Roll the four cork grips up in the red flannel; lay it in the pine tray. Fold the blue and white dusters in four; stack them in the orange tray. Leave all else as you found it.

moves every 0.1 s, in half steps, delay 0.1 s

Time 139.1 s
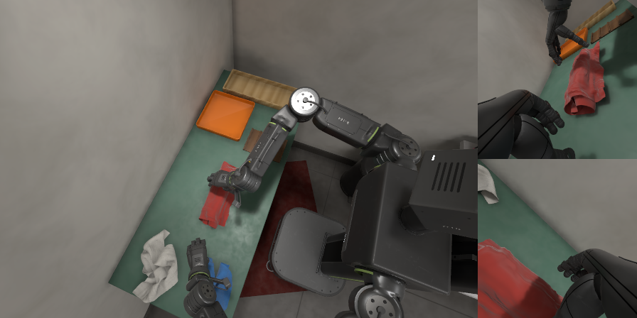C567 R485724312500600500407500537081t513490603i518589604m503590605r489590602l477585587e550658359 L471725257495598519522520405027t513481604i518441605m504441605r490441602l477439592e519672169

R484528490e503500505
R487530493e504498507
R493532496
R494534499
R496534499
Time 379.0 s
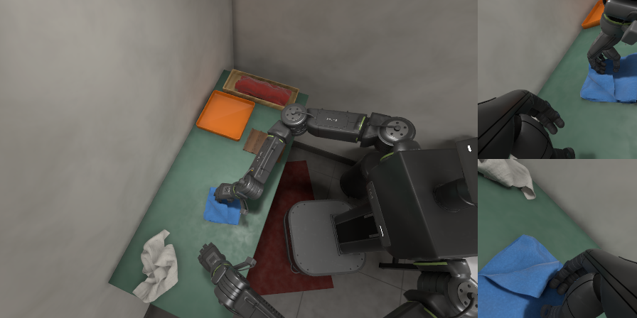C567 R487741304499600494402500520022t513522604i518556605m503557606r490557602l477559592e548687364 L484711253500600500569500427027t513480604i518441605m504441605r489441602l476440592e552660193

R472506481
R472506479
R472506479
R471504476
R471504476
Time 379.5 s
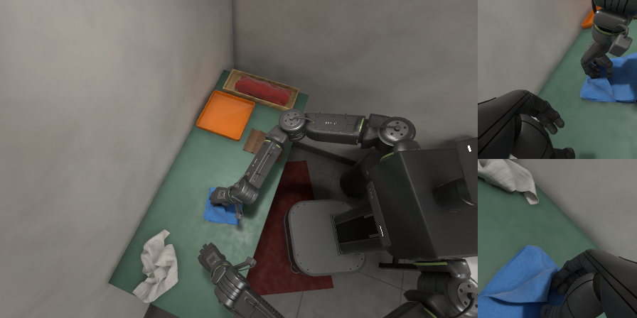C567 R483741301499600494402500520022t513522604i518556605m503557606r490557602l477559592e546688359 L484711253500600500569500427027t513480604i518441605m504441605r489441602l476440592e552660193

R471504476
R471506476
R470506478
R472504479
R473504483
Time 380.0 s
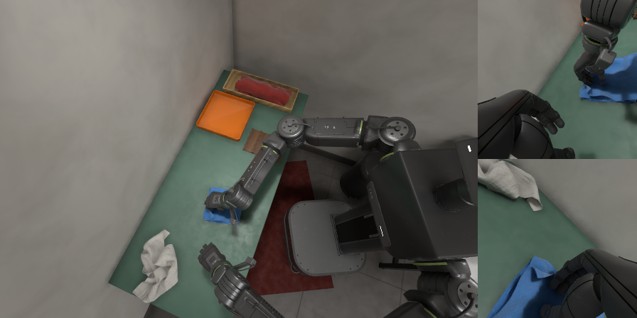C567 R478741296499600494402500520022t513522604i518556605m503557606r490557602l477559592e544688352 L484711253500600500569500427027t513480604i518441605m504441605r489441602l476440592e552660193

R479504486
hold
hold
hold
hold
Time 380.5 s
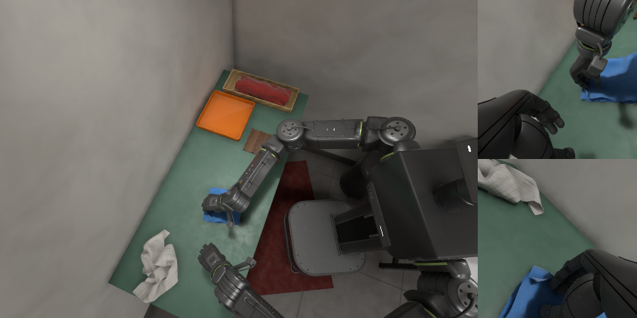C567 R476741294499600494402500520022t513522604i518556605m503557606r490557602l477559592e543688349 L484711253500600500569500427027t513480604i518441605m504441605r489441602l476440592e552660193

hold
hold
R494508501
R493510502
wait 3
R489506495
R485504492
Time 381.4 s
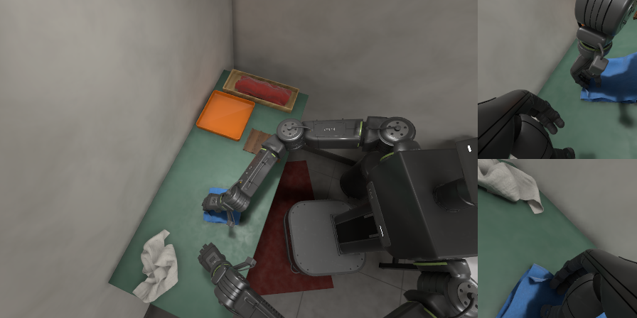C567 R476742295499600494402500520022t513522604i518556605m503557606r490557602l477559592e543688349 L484711253500600500569500427027t513480604i518441605m504441605r489441602l476440592e552660193

R481504487e495482511
R475504484502500499500e495482505
R472504481
R472506481
R470504480500498500500
